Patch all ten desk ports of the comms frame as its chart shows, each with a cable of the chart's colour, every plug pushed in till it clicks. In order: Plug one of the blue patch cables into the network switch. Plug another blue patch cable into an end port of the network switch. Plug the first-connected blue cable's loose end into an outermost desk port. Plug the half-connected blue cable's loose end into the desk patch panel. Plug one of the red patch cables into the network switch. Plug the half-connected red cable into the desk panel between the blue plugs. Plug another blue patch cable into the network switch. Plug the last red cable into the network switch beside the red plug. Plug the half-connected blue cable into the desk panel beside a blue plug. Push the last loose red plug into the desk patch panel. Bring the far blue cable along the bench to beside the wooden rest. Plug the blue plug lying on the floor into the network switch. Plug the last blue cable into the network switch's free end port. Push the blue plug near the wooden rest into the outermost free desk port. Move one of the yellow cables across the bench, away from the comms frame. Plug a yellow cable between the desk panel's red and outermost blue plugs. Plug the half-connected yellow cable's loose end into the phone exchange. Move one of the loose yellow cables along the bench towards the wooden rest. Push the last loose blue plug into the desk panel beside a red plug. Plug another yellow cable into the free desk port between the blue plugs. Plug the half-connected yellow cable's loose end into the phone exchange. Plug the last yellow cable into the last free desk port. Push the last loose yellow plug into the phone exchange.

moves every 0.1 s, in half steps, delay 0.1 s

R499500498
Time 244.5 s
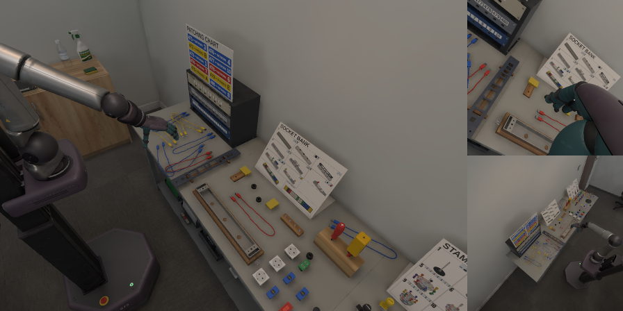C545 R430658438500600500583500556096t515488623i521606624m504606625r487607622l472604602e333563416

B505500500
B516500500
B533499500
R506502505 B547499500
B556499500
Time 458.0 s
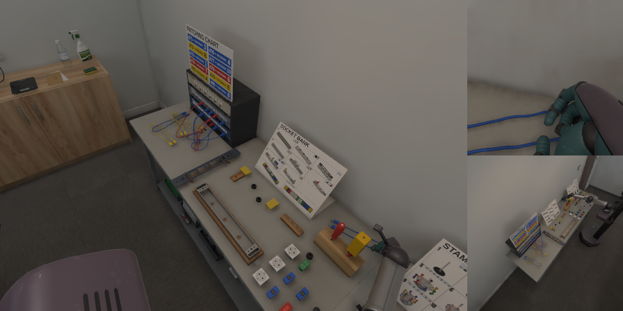C545 R659751376484592535591500541005t517532606i518562608m507543575r490540566l478539560e588699275

R497546497
R497540497
R498530499
R499520498
hold
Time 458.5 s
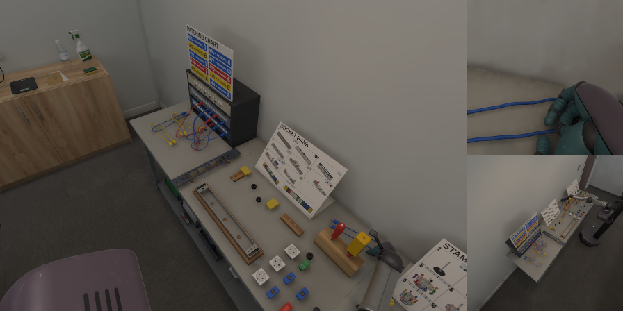C545 R659761376484592536591500541005t518532606i518562608m507543575r490540566l478539560e585704277

R499504496
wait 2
Rt499505501i500496501
hold
Ri500495500
Ri501495500
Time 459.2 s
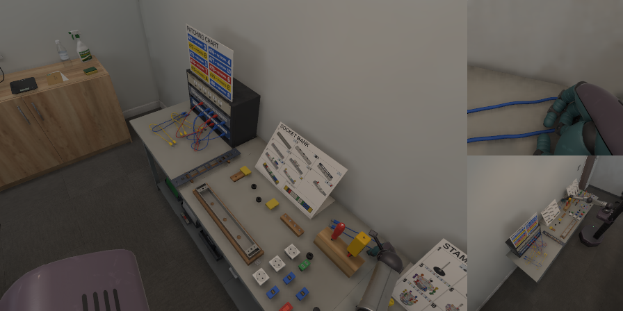C545 R659761376484592536591500541000t518536606i518559608m507543575r490540566l478539560e585704278

Rt500501500i501495500
Rt500496500i501495500
Ri500495499
Ri500496499
Ri500496500
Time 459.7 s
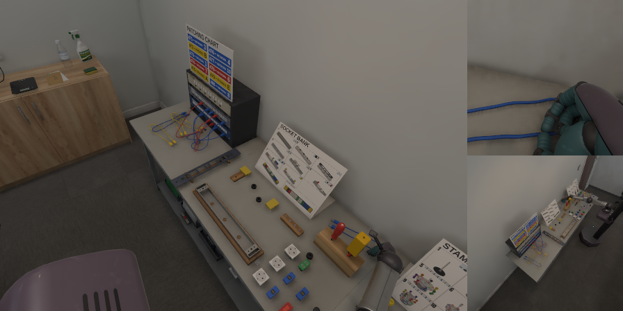C545 R659761376484592536591500541000t518535606i519552607m507543575r490540566l478539560e585704278

Rt499500500i500499500m499500499
Rt500504499i501498498m500500497r500500498l501501498
Ri501497498r500500497
Rm500500497r500500497l501500497
Rt499504499m500500497r500500497l500500498
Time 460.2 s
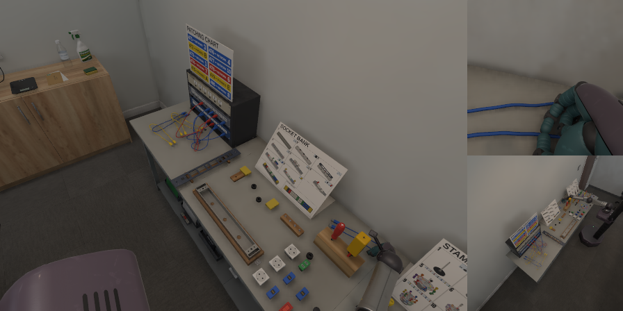C545 R659761376484592536591500541000t519535605i520550607m507543572r490540564l479540558e585704278

Rm500500497r500500497l500500498
Rm500500497r500500497l500500498
Rm500500497r500500497l500501498
Rm500500497r500501498l500501498
Rr500501498l500501498
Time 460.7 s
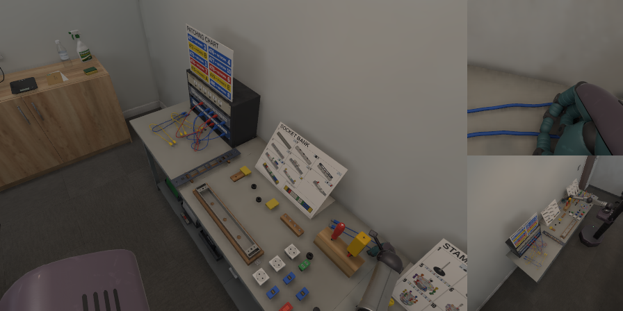C545 R659761376484592536591500541000t519536606i520550607m506543567r490540560l479540555e585704278

Rm500501498l500501498
R497498497r500501499
R497490497
R497484497r499502499
R499476498
R499468496t499503499i500497498
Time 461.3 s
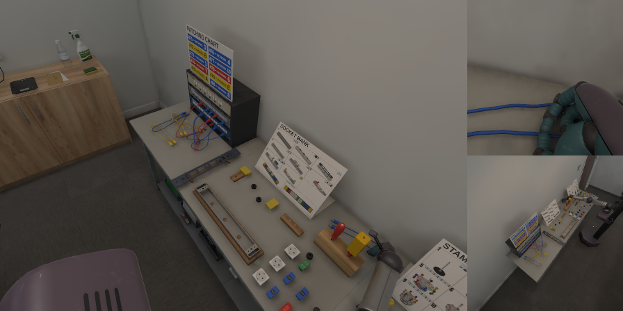C545 R659760376484592535591500541000t519536606i520550608m506544565r490542558l478542552e586704277

R499456498m500500502r500499502l501499501
R497436497l501499502
R497412497m500500502r500499502
R496390495m500500502
R494376493r500500501l500500501
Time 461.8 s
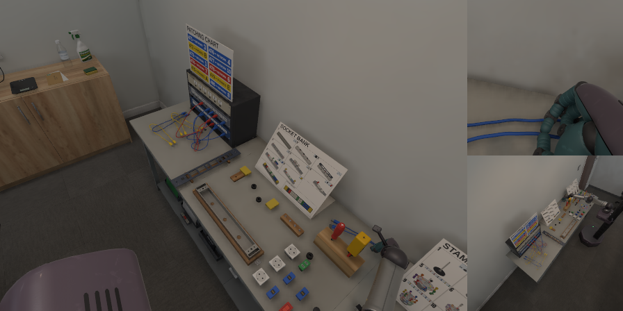C545 R659750376484592535591500541000t518536606i520550608m506544566r490541559l479541554e588699274

R493368492e511446486
R493366490
R491366492
R491368490
R491376490
